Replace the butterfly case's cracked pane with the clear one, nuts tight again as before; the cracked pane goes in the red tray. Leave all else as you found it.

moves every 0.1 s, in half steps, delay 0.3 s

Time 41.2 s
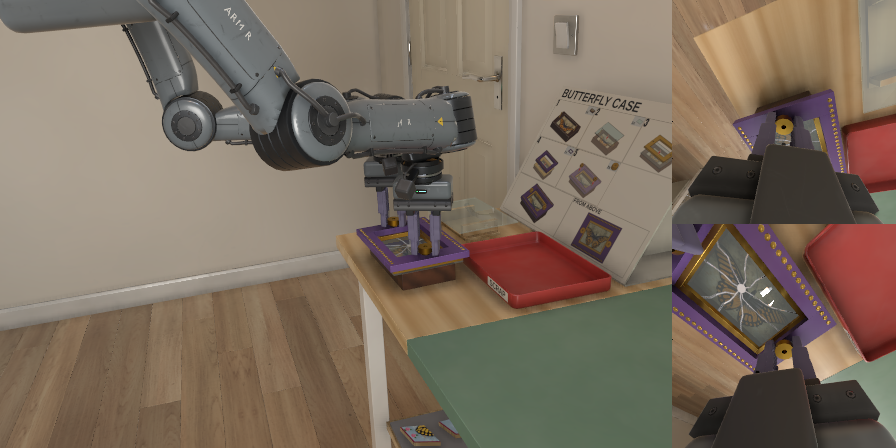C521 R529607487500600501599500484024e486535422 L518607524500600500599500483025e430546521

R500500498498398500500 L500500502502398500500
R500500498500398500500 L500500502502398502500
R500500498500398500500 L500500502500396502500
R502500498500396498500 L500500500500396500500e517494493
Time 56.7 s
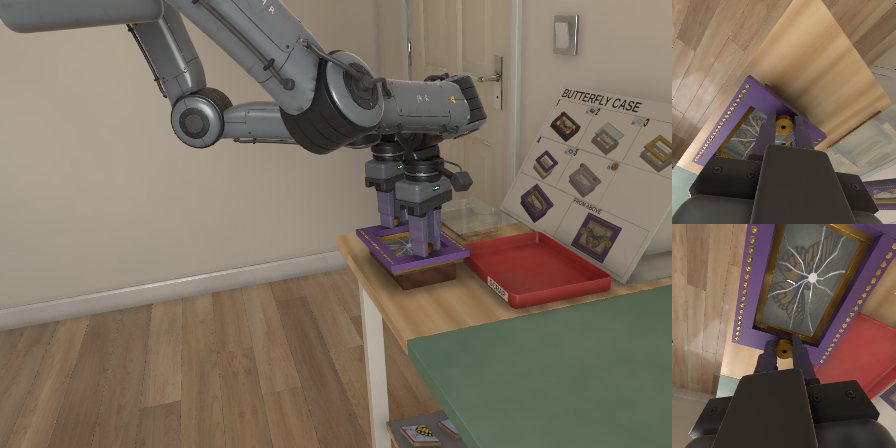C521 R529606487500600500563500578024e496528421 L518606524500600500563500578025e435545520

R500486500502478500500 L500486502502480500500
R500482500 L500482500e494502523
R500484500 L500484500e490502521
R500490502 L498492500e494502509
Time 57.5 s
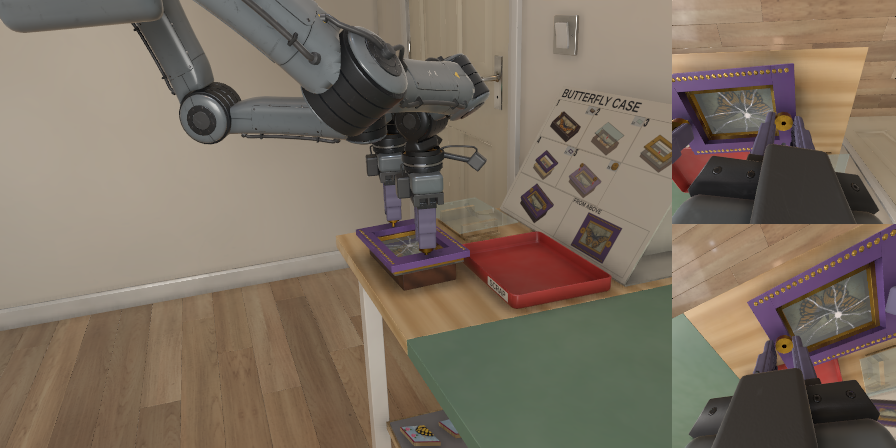C521 R529602487500600500498500600025e502523419 L518602525499600501499499600026e438544524

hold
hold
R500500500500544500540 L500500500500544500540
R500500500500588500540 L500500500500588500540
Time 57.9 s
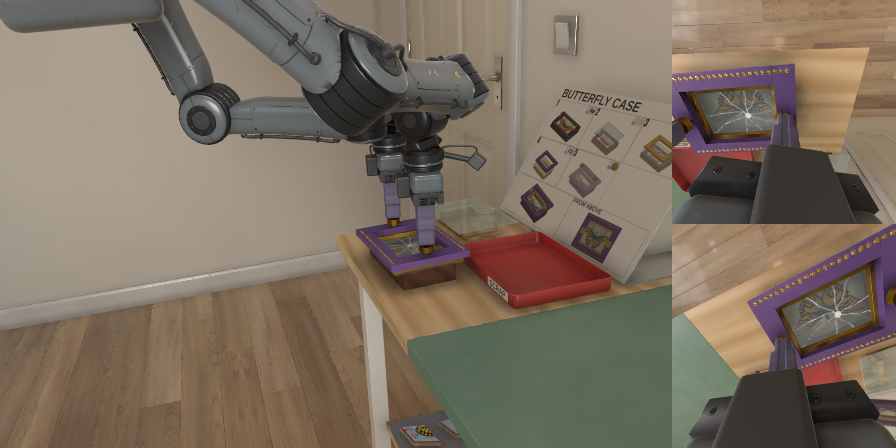C521 R529602487500600500498500600000e502523419 L518603524499600500499500600000e438544524

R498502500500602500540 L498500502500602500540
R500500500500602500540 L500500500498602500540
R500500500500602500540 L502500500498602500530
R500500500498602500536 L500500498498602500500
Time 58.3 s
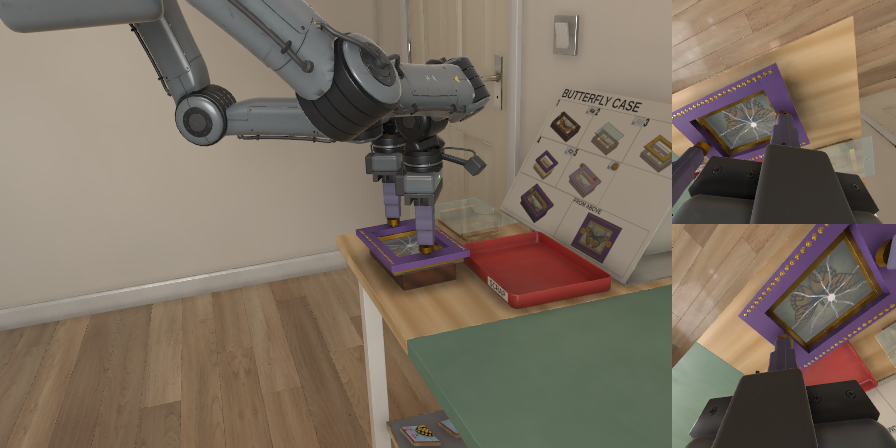C521 R529602487500600500540500592000e500525420 L518603524499600500540500592005e436545524

R500500500500602502500e469520515 L498500500500602498500
R500500500500602500500 L500500500500602498500
R500500502500604500500e446530517 L500500500498602500500
R501500504500604500500e422540519 L500500500498602500500
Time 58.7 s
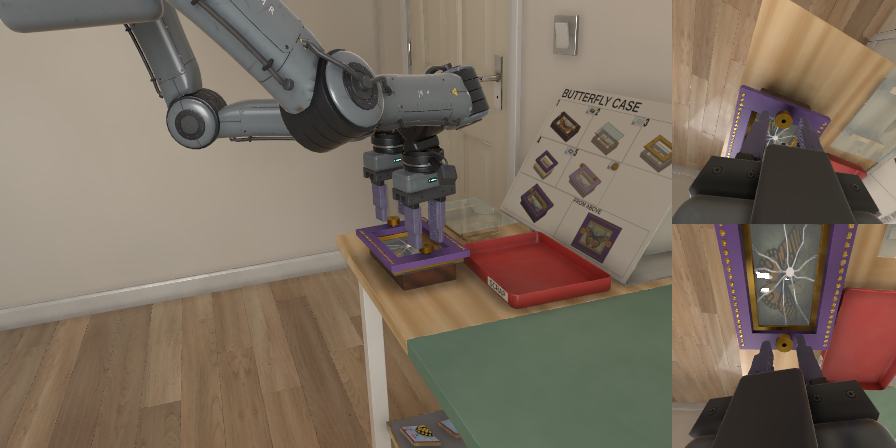C521 R529602487500600500593500537041e495529421 L518603524499600500593501537042e432546524

R498502500498602500500 L500500500500602500500
R497502495498602500500 L498500500500602500500
R502498498500602500500 L502500500500602500500
R502498500500602500500 L500500500500602500500
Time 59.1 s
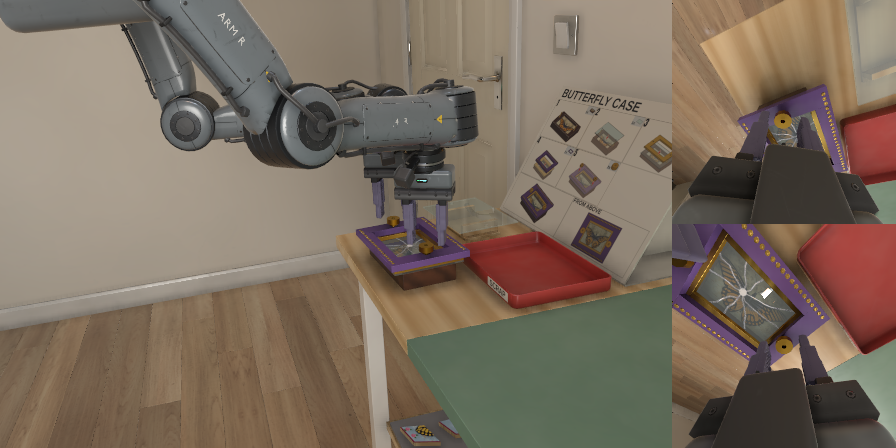C521 R529602487499600501592501460042e483535425 L518603524500600500592500460042e429547523

R500500500498602500500 L500500500498602500500
R500502500498594500500 L500502500498594500500
R500508500500558498500 L500508500500558500500
R500514500 L500514500500520500500
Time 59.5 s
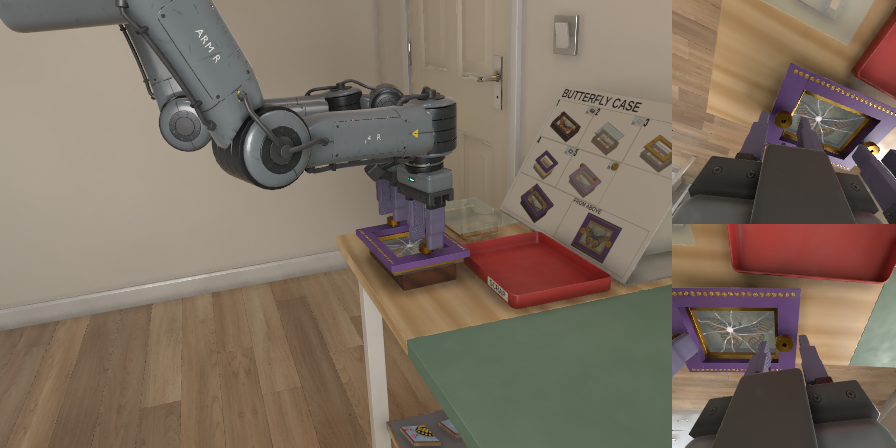C521 R529602487499600500536501407042e473540425 L518603524500600500536500407042e428547522

R500518498 L500516500
R502514500 L502514500
R500508500500500500500
L500502500
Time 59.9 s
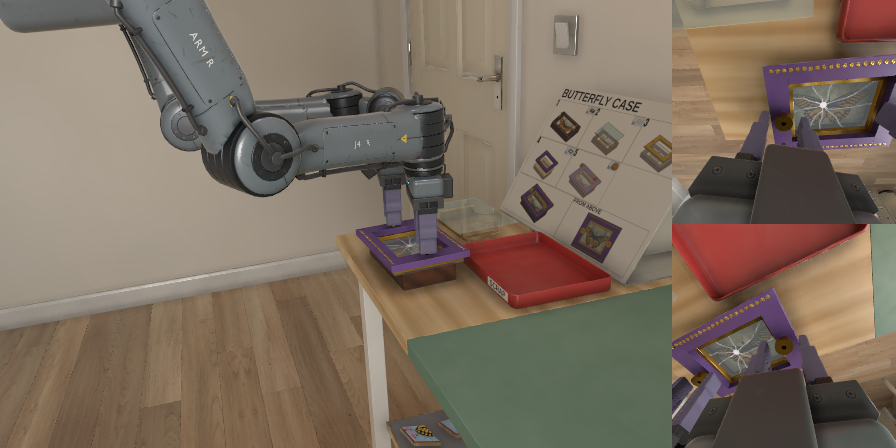C521 R529605487499600500501500400042e470541424 L518605524500600500501500400042e428547521

hold
R500500500500500500460 L500502500500500500460
R500500500500500500460 L500500500500500500460
R500500500500500500460 L500500500500500500460
